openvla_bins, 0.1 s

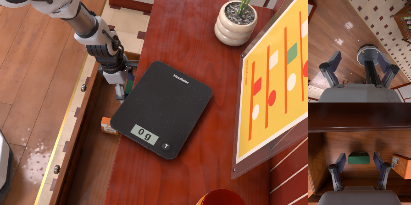R -75 -35 1090, 25 53 81, -16 85 -50, 76. L -389 -672 1041, -9 49 87, 57 74 -36, 96. Camera 1658, 9 -49 -87

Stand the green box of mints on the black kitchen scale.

127 128 129 128 127 129 113 128 128 128 128 128 128 255
